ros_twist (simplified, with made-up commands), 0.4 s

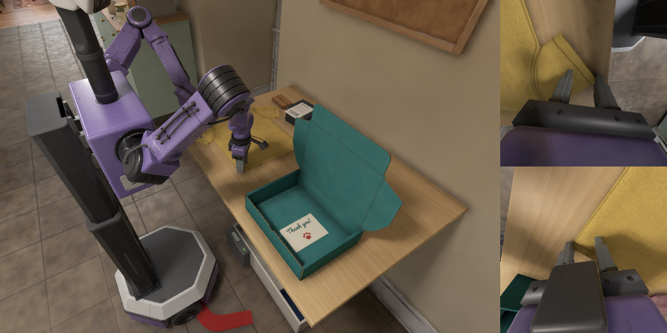R 403 -156 20, 0 0 -100, 71 71 0, 42. L 322 114 20, 0 0 -100, -96 26 0, 41. Base. Camera 18 -839 795, 37 60 -71, 85 -53 0

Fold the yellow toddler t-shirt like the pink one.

right_twist: {linear: {x: 0.000, y: 0.000, z: -0.010}, angular: {x: 0.00, y: 0.00, z: 0.00}}
right_gripper: {position: 0.042}
left_twist: {linear: {x: 0.000, y: 0.000, z: -0.010}, angular: {x: 0.00, y: 0.00, z: 0.00}}
left_gripper: {position: 0.041}
cmd_vel: {linear: {x: 0.000, y: 0.000}, angular: {z: 0.000}}
